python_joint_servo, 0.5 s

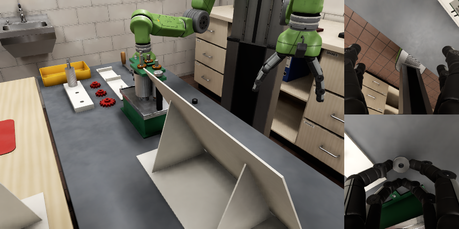R joints 4 -18 37 85 132 131 0, 423 -222 889, 0 0 -100, -62 79 0, 22, tips 18 -19 146, 18 18 146, -18 5 146, -18 -5 146. L joints 20 -18 80 56 107 162 -164, 456 336 1060, 0 0 -100, 32 -95 0, 126, tips 18 74 147, 18 -74 147, -18 -74 147, -18 74 147. Torso joints 823. Base. Camera 1089 503 1345, -64 -56 -52, -65 76 -1
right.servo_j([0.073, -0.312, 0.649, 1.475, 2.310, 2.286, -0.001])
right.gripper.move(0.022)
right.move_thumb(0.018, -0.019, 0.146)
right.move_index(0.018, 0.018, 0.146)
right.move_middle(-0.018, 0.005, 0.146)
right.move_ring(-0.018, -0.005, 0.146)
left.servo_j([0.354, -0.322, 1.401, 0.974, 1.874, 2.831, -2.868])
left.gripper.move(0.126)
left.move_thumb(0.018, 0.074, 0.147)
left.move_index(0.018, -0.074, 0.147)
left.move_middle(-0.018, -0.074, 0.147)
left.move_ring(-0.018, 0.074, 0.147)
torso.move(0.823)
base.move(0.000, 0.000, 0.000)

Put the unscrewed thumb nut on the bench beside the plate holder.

right.servo_j([0.069, -0.288, 0.562, 1.483, 2.373, 2.183, 0.207])
right.gripper.move(0.007)
right.move_thumb(0.018, -0.008, 0.142)
right.move_index(0.018, 0.002, 0.140)
right.move_middle(-0.018, -0.014, 0.137)
right.move_ring(-0.018, 0.013, 0.137)
